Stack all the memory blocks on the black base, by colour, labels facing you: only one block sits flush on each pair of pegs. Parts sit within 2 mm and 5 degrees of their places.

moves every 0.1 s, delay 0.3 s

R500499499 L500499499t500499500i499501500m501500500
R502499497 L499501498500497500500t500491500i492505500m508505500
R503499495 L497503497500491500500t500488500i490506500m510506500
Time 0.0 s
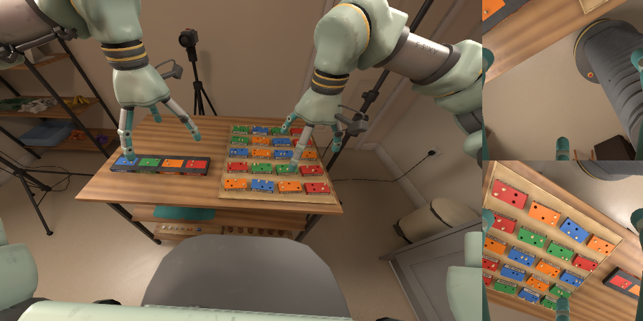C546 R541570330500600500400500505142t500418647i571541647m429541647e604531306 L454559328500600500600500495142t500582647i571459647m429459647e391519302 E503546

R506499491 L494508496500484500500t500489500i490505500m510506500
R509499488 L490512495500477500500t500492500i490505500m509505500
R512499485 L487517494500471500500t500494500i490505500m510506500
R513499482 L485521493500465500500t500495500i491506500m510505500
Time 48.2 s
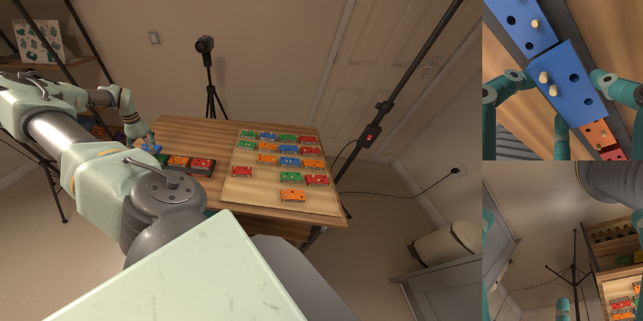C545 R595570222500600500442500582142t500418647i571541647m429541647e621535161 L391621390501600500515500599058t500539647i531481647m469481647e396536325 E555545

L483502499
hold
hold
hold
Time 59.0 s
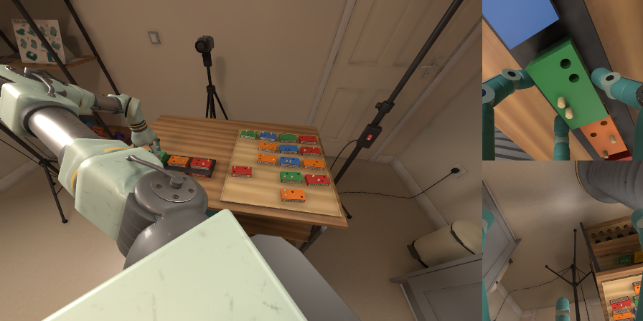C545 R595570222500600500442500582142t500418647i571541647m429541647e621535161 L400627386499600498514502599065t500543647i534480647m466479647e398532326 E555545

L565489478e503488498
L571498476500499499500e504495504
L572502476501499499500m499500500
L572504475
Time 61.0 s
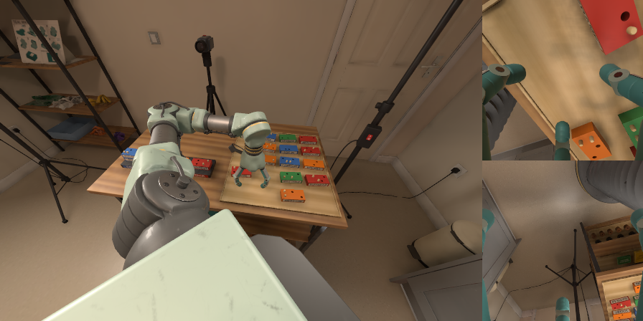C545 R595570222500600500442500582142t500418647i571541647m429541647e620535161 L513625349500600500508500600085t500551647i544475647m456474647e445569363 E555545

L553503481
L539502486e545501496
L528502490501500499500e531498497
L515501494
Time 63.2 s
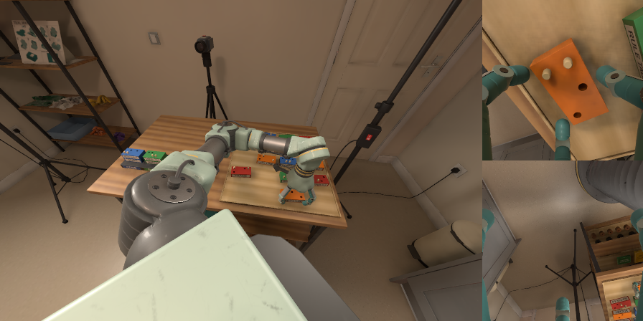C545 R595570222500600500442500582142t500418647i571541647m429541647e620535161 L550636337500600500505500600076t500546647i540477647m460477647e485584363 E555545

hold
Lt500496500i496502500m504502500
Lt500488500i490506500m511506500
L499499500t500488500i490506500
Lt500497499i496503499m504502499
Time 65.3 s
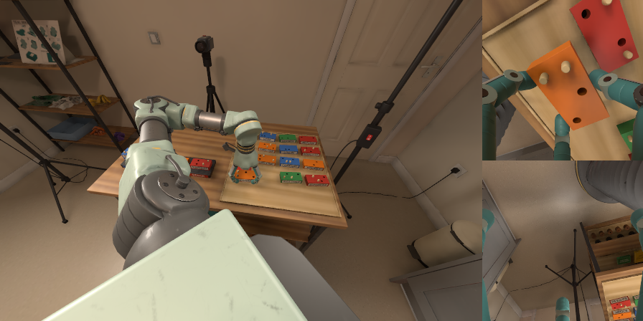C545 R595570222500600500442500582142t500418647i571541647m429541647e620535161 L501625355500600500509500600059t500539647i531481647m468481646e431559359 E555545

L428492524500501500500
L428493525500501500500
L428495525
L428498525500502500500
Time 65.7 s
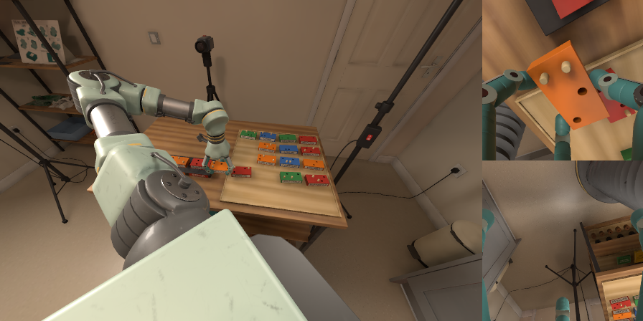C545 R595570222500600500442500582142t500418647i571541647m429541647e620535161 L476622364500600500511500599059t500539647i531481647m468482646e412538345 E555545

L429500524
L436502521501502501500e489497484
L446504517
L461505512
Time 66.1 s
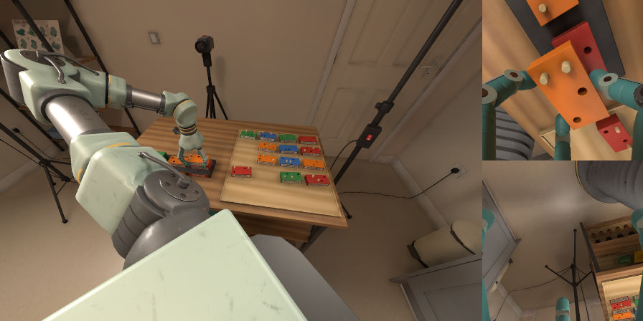C545 R595570222500600500442500582142t500418647i571541647m429541647e621535161 L450621373500600499512501599059t500539647i531481647m468482647e404528332 E555545

L472506508
L485504504
L494501501500501500500
hold
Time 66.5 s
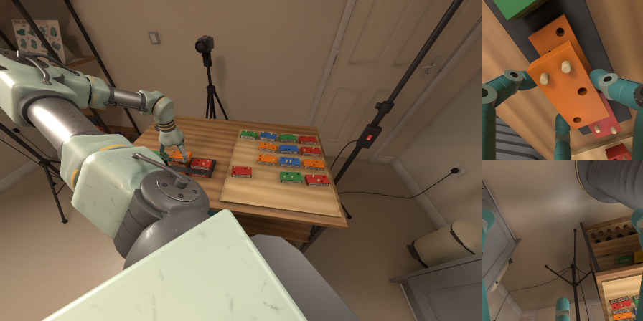C545 R595570222500600500442500582142t500418647i571541647m429541647e621535161 L430623380500600500514500599059t500539647i531481647m468482647e401527327 E555545

L500498499
hold
hold
L500500499
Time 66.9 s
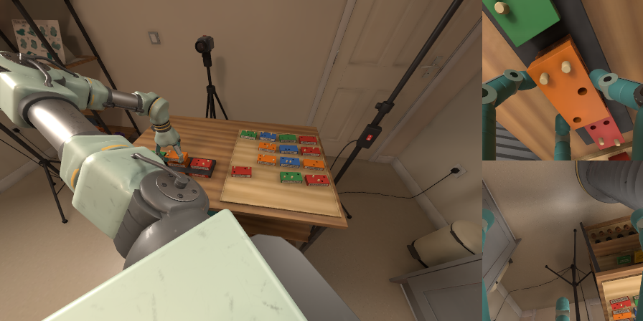C545 R595570222500600500442500582142t500418647i571541647m429541647e621535161 L426624381500600500515500599059t500539647i531481647m468482647e400528327 E555545

L501501499
L500503499
L500504499
L499505499
L500505499
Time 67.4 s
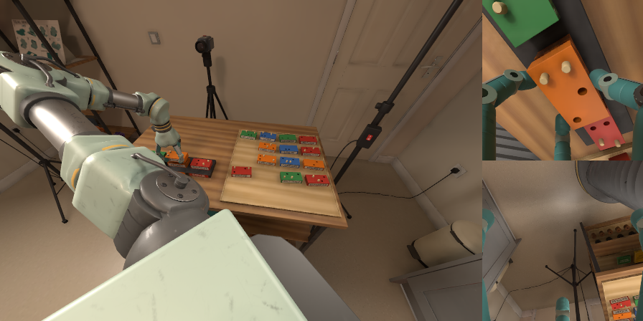C545 R595570222500600500442500582142t500418647i571541647m429541647e621535161 L426625382500600500515500599059t500539647i531481647m468482647e401528328 E555545

L500504499
hold
hold
hold
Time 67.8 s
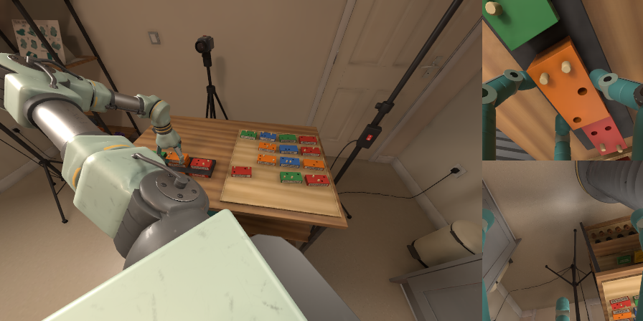C545 R595570222500600500442500582142t500418647i571541647m429541647e621535161 L426627382500600500515500599059t500539647i531481647m468482647e401529329 E555545

L499499499500501500500t500497500i500502500m501502500
L500500499t500499500i499500500m500500501
Lt500501500i501499500m499499500
L500497498t500503500i503499500m497499500
L502487498t500504500i504499500m496498500
L506475498t500507500i509496500m492496500
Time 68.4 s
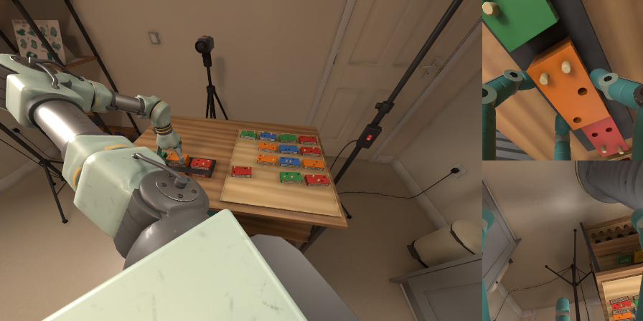C545 R595570222500600500442500582142t500418647i571541647m429541647e621535161 L426628382500600500515500599060t500540647i531481647m468481647e401530329 E555545

L521469495t500508500i511495500m490494500
L537471493500499500500
L555480489e509500512
L566490488500498500500
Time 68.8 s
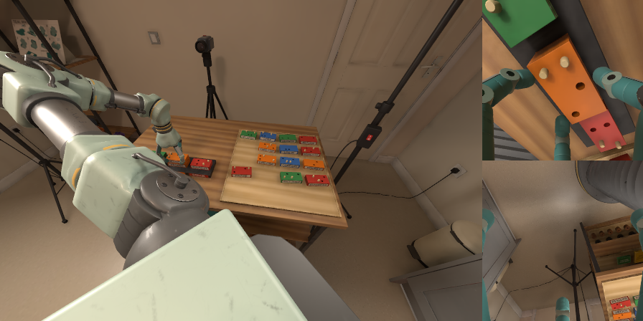C545 R595570222500600500442500582142t500418647i571541647m429541647e621535161 L427625382500600500516500599069t500545647i535479647m464479647e401528328 E555545

L572498487
L574503487500498500500
L574505487
L574505487500498499500
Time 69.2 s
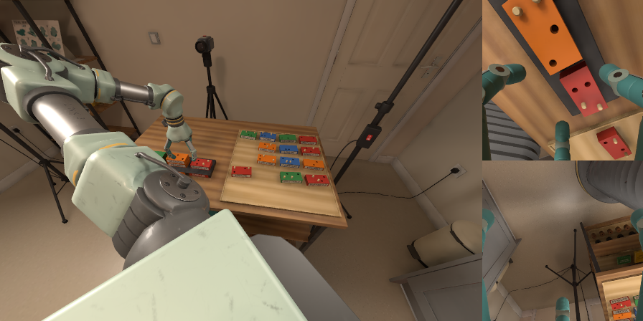C545 R595570222500600500442500582142t500418647i571541647m429541647e621535161 L444617379500600500514500599085t500550647i544475647m456474647e403526331 E555545

L574505487
L574506487501498499500
L574506486
L573506487500498500500
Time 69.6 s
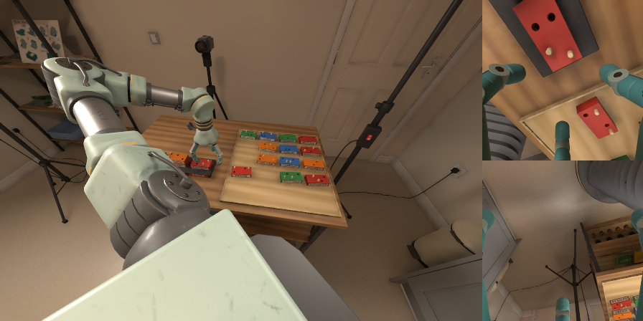C545 R595570222500600500442500582142t500418647i571541647m429541647e621535161 L470619375499600500512500599085t500551647i544475647m456474647e412535344 E555545

L574506487e563564530
L574506487500498500500
L574505486
L574504486501498500500
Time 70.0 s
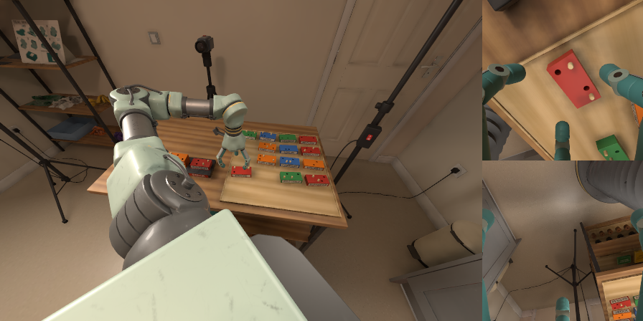C545 R595570222500600500442500582142t500418647i571541647m429541647e620535161 L497621370500600500510500599085t500551647i544475647m456474647e428556357 E555545

L574504486
L574504486
L573505486500499499500e575509500
L573504487e574499497
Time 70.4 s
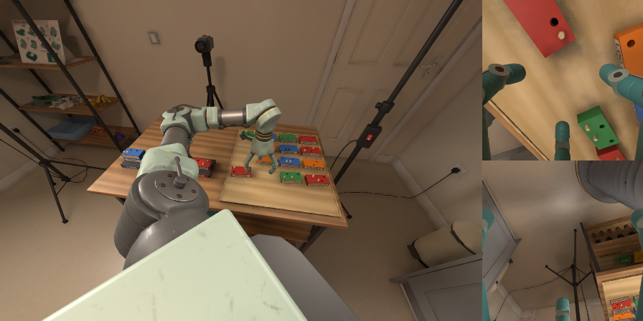C545 R595570222500600500442500582142t500418647i571541647m429541647e620535161 L523624366500600500508500600085t500551647i544475647m456474647e453572365 E555545

L573504488501498499500e572494493
L572503488e572493488
L564503488501498499500e565493485
L554503490
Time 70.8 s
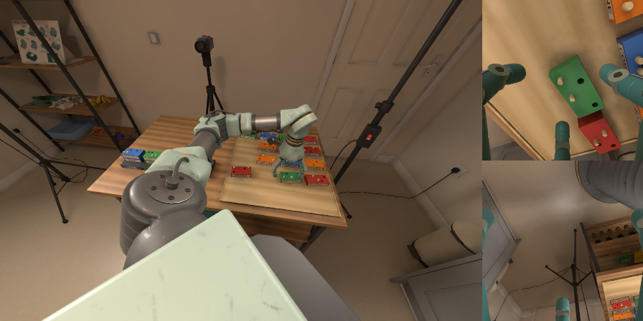C545 R595570222500600500442500582142t500418647i571541647m429541647e620535161 L549626362500600499507501600085t500551647i544475647m456474647e480576366 E555545

L540503492
L528502495
L515501497
hold
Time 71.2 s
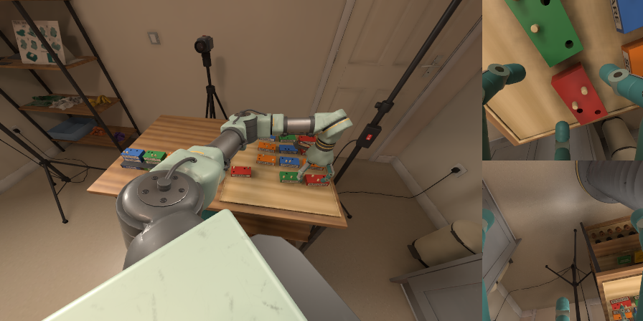C545 R595570222500600500442500582142t500418647i571541647m429541647e620535161 L573627358500600500505500600085t500551647i544475647m456474647e503574361 E555545

hold
hold
L499509500500499500500t500496500i497502500m503502500
L499518500t500497500i496502500m504503500
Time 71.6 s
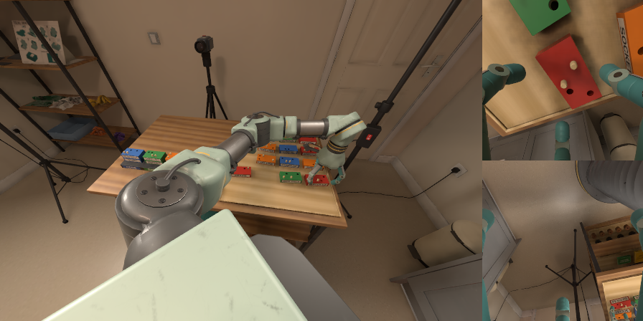C545 R595570222500600500442500582142t500418647i571541647m429541647e620535161 L581628357500600500505500600085t500551647i544475647m456474647e510574358 E555545

L499523500i497501500m502502500e501507497
L499519500t500497499i496502499m503502499
L499511500t500499500i500501500m501500500
Li501500500
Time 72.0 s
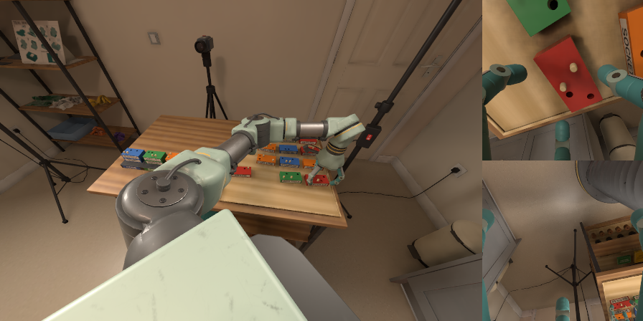C545 R595570222500600500442500582142t500418647i571541647m429541647e620535161 L581631357500600500504500600080t500548647i542476647m458476647e510575358 E555545

Lt500501500
hold
hold
L499499499t500491500i493504500m507504500
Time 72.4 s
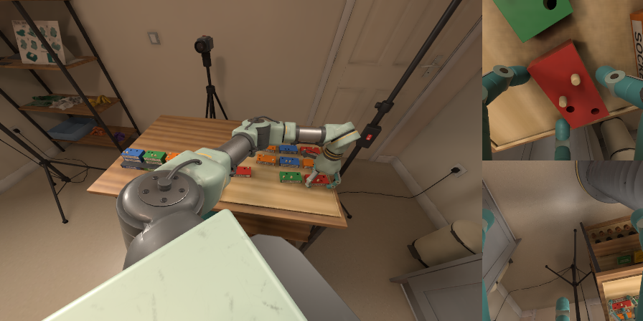C545 R595570222500600500442500582142t500418647i571541647m429541647e620535161 L581637357500600500504500600077t500547647i540477646m460477647e510577357 E555545

Lt500488500i490506500m510506500
Lt500489500i490506500m510506500
L499497500t500499499i497501499m503502499
L498490500t500498498i499502499m501502498
L496481500t500494498i497504499m504504498
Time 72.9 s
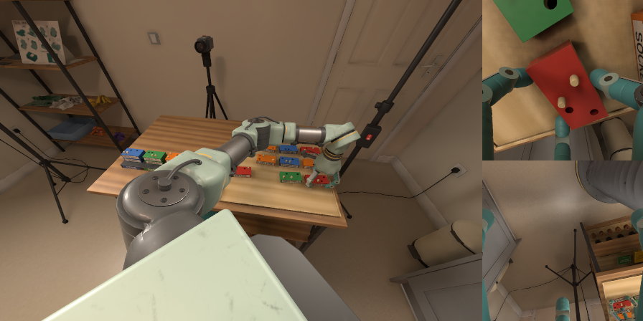C545 R595570222500600500442500582142t500418647i571541647m429541647e620535161 L581637357500600500504500600062t500539647i534480647m466480647e510577357 E555545

L489469501t500492499i496504499m504505499
L478463503
L458465507500501500500i497504500
L439472509t500494499i498505500
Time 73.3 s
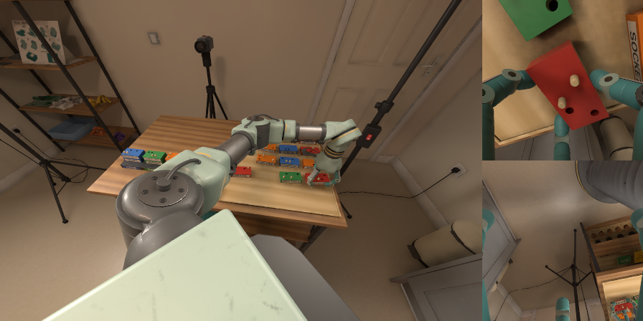C545 R595570222500600500442500582142t500418647i571541647m429541647e620535161 L581633357500600500504500600059t500539646i532481646m469481646e510575358 E555545

L426480512499502500500
L422486512499502500500
L422492513i498505499m501505500
L422495512500502501500i496503499m504504499
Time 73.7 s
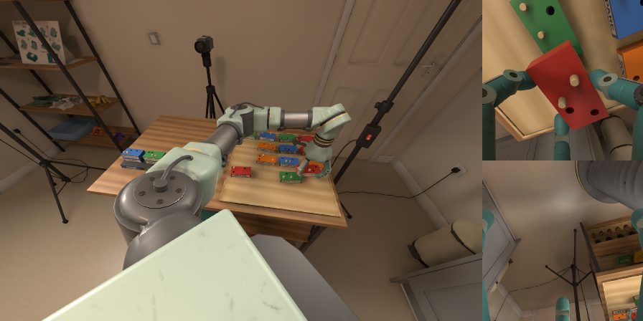C545 R595570222500600500442500582142t500418647i571541647m429541647e619535161 L565622359500600501505499600058t500539647i531481646m470481646e498569364 E555545

L422496512500502501500
L422497511499502501500
L422498512499502500500
L422499512
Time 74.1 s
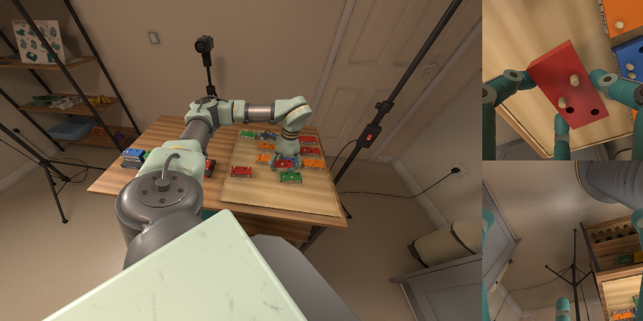C545 R595570222500600500442500582142t500418647i571541647m429541647e620535161 L538619364501600501507499600058t500539647i531481646m470481646e471566368 E555545

L422500512500502501500
L422501512500502501500
L423501512500502501500i498505499m502504499
L422502512500502500500
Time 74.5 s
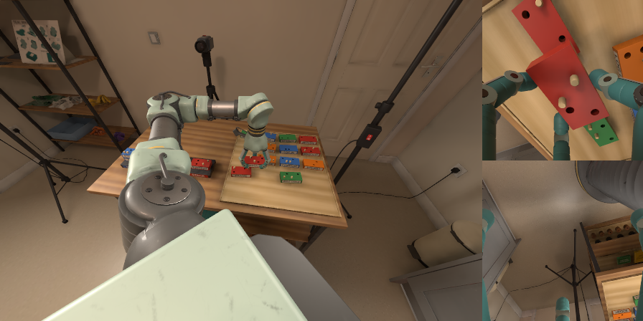C545 R595570222500600500442500582142t500418647i571541647m429541647e620535161 L510619368501600500509500600057t500539647i530481646m471481646e443560364 E555545

L423503511500502500500
L424504511
L432504509500502501500
L442504508e476485473
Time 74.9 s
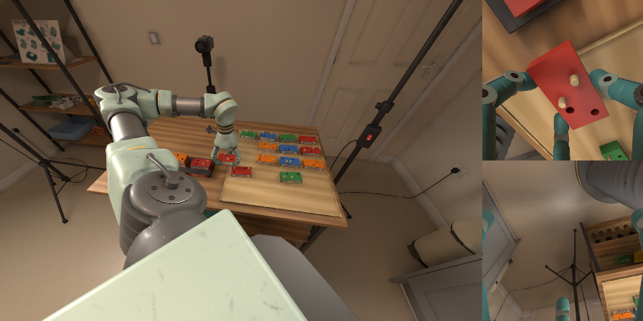C545 R595570222500600500442500582142t500418647i571541647m429541647e620535161 L483620373500600500512500599057t500539647i530481646m471481646e419550352 E555545

L457505506
L470505504
L483503502
L492500500501500500500
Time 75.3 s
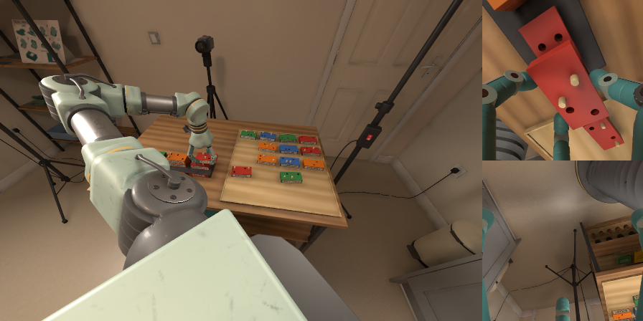C545 R595570222500600500442500582142t500418647i571541647m429541647e621535161 L459622377500600499514501599057t500539647i530481646m471481646e406540339 E555545

Lt500493499i499505500m501504500
hold
hold
hold
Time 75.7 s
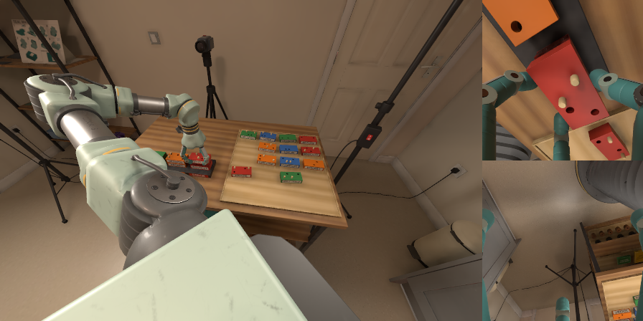C545 R595570222500600500442500582142t500418647i571541647m429541647e621535161 L453624378500600500514500599057t500539647i530481646m471481646e403539335 E555545

L500498498
L501498498
hold
L501498498
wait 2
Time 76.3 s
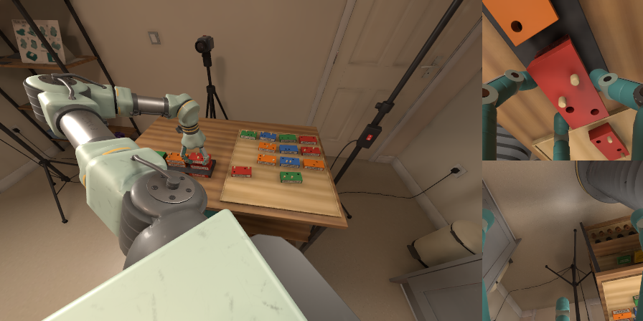C545 R595570222500600500442500582142t500418647i571541647m429541647e621535161 L453624378500600500514500599057t500539647i530482647m471481646e403539335 E555545

hold
L500499498i499504499m500505499
L500501498500501500500
L499503498500501501500
L499505498
L499506499
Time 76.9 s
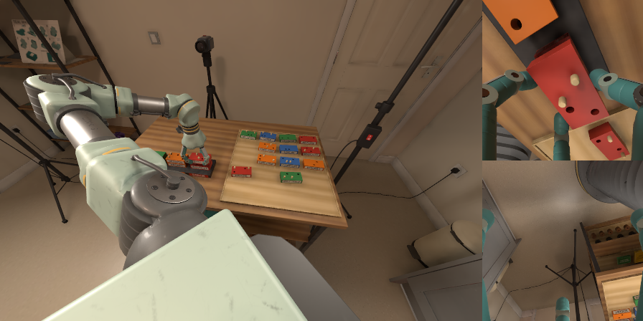C545 R595570222500600500442500582142t500418647i571541647m429541647e621535161 L454624378500600500514500599057t500540647i530482647m471482646e403539335 E555545

L499506499
L499505499
hold
hold
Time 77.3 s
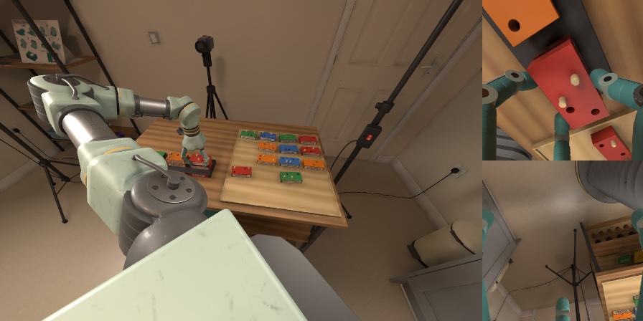C545 R595570222500600500442500582142t500418647i571541647m429541647e621535161 L453626377499600500515500599057t500540647i530482646m471482646e404539336 E555545

hold
L500500499t500496500i500502500m500502500
Lt500499500i499500500m500499500
Lt500501500i501499500m499499500
L500497499t500503500i503499500m497499500
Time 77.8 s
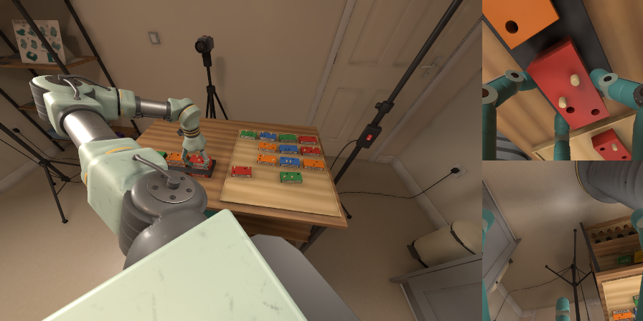C545 R595570222500600500442500582142t500418647i571541647m429541647e621535161 L453628378499600500515500599057t500540647i530481647m471482646e404540337 E555545

L500486498t500504500i504498500m496499500
L502473499t500507499i509496500m491496500
L514465500t500509499i512494500m488494500
L531465503t500506499
L553476506500501500500t500503500e526516531
L569488509i502500500e539528543
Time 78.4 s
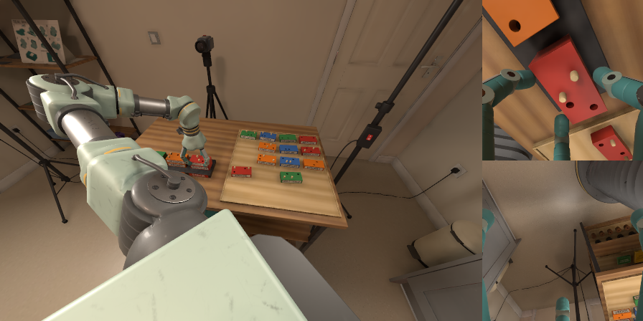C545 R595570222500600500442500582142t500418647i571541647m429541647e621535161 L454624377499600500515500599067t500545647i534479647m466479646e403539335 E555545

L579499510500502499500i501500500e549537548
L580504511
L580508510500502499500
L579510509
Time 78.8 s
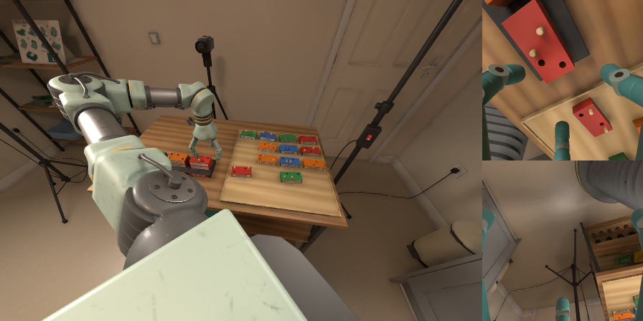C545 R595570222500600500442500582142t500418647i571541647m429541647e621535161 L469615380499600500516500599085t500551646i544474647m457474646e411542344 E555545

L578514509
L576517509501502500500
L568518508
L557518506
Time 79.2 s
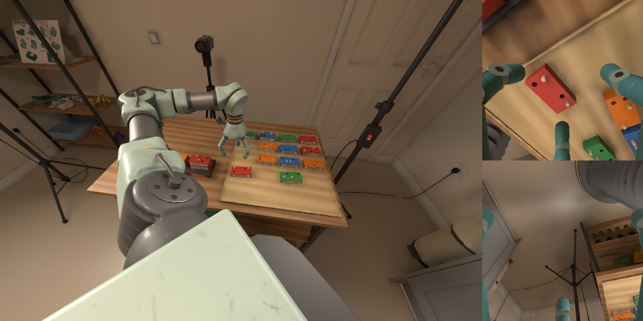C545 R595570222500600500442500582142t500418647i571541647m429541647e620535161 L498618384500600500518500598086t500551647i544474647m457474646e432557359 E555545

L541516504501501499500
L527513502
L514508501
hold
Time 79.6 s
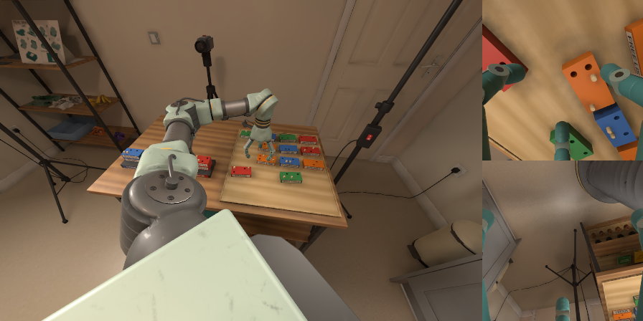C545 R595570222500600500442500582142t500418647i571541647m429541647e620535161 L523624387499600500519500598086t500551647i544474647m457474646e455568366 E555545

hold
hold
hold
L499508499t500498500i498501500m502502500
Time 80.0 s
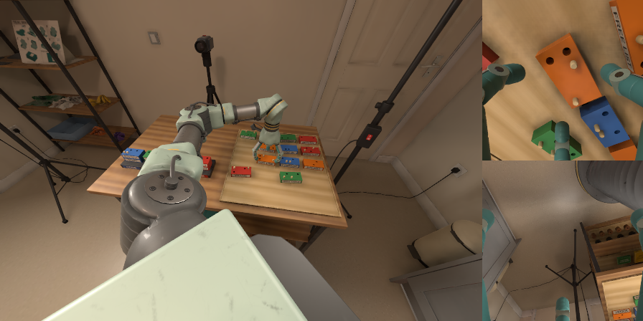C545 R595570222500600500442500582142t500418647i571541647m429541647e620535161 L530628388500600500520500598086t500551647i544474647m457474646e463571367 E555545

L499518499t500495500i494504500m506504500
L499523499t500499500i499501500m501501500
L500519499t500495500i494503500m506504500
L500511499t500499500i500499500m499500500
Lt500499500i501500500
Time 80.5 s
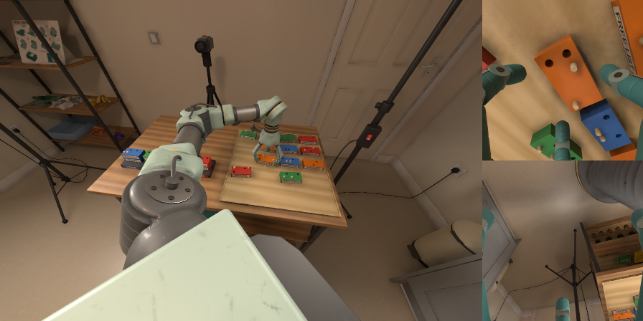C545 R595570222500600500442500582142t500418647i571541647m429541647e620535161 L530631388500600500520500598081t500549647i542476647m459476646e462572367 E555545

L499500499500500500500i502499500
Li501500500
hold
hold
